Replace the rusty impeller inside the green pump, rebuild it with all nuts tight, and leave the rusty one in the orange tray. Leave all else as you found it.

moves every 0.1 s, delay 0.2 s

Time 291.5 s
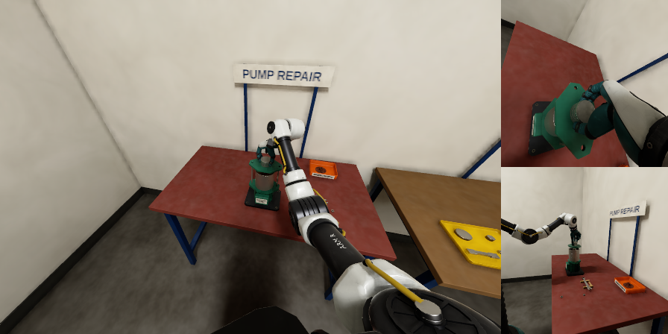C538 R517617404500600500430500571041t516518624i524573625m507574625r490543556l478542550e539598314

R499496498
R499498498t502536489
R499500498
R499501498
R499501498
R500501498
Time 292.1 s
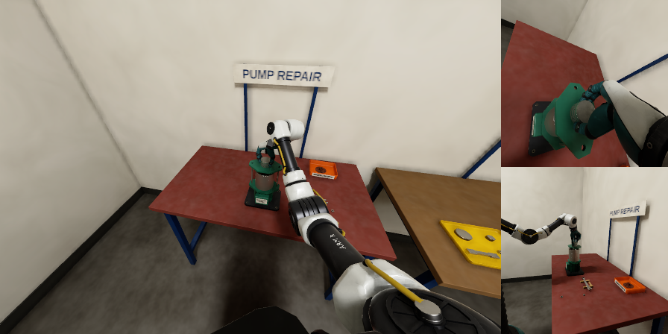C538 R516618404500600500430500571041t516518624i524573625m507574625r490543556l478542550e539599314

R500502498
R500502498
R499501498
R499501498
R499500498
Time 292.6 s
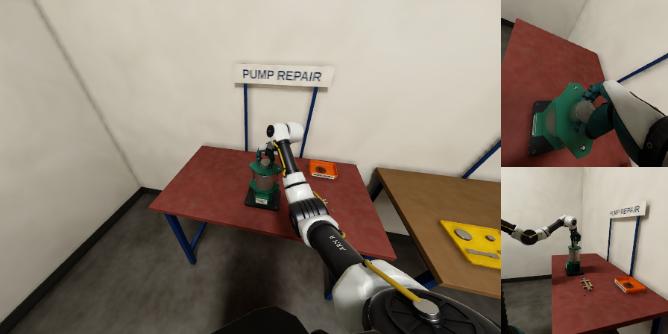C539 R516621404500600500430500571041t516517624i524573625m507574625r490543556l478542550e539600313

R500500498
hold
hold
hold
R500497498500501500500
R499497498501502500500
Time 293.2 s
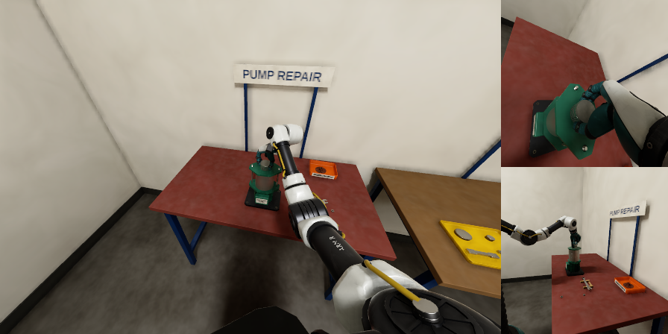C538 R517622404500600500430500571041t516518624i524573625m507574625r490543556l478542550e539600313

R499497499501503500500
R499496499501503500500
R499496499500503500500
R499496499500504501500
R499496499500504501500
